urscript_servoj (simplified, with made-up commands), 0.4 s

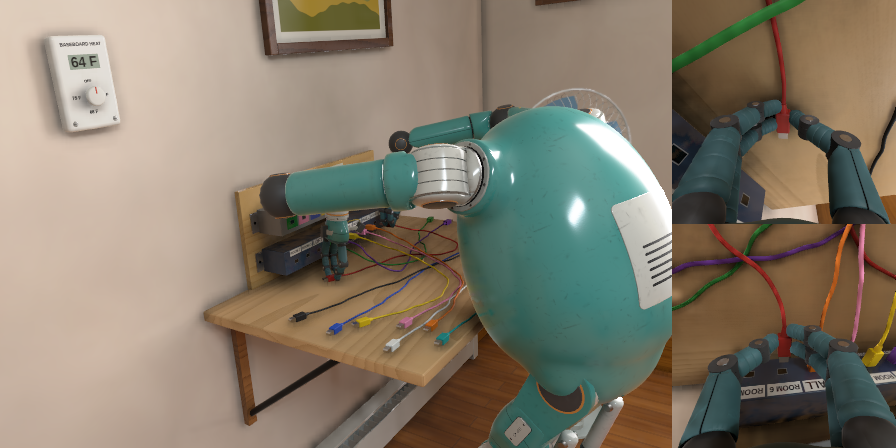R joints 102 51 -81 76 97 -71 -63, 607 -128 72, 8 17 -98, -34 93 13, 8, tips 0 -13 146, 12 11 146, -12 13 147. L joints 90 53 -74 98 78 -87 54, 509 165 18, 4 11 -99, -98 20 -2, 8, tips 0 13 145, 12 -10 146, -12 -14 147. Torso joints 432. Base. Camera -639 984 553, 78 -57 -27, -61 -79 -9
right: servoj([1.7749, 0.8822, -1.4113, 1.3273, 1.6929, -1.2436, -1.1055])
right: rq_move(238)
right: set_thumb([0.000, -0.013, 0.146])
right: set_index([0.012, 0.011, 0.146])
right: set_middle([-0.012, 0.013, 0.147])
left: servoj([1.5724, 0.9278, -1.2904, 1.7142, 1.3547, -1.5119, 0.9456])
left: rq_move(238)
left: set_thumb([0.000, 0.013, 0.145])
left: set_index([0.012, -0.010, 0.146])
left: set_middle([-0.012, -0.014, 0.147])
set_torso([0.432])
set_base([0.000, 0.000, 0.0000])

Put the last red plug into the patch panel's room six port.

right: servoj([1.7757, 0.8592, -1.4071, 1.2816, 1.6919, -1.2464, -1.1262])
right: rq_move(255)
right: set_thumb([0.000, 0.004, 0.138])
right: set_index([0.012, -0.001, 0.141])
right: set_middle([-0.012, -0.002, 0.141])
left: servoj([1.5718, 0.9272, -1.2913, 1.7128, 1.3543, -1.5113, 0.9447])
left: rq_move(255)
left: set_thumb([0.000, -0.003, 0.138])
left: set_index([0.012, 0.001, 0.142])
left: set_middle([-0.012, -0.001, 0.142])
set_base([0.000, 0.000, 0.0005])
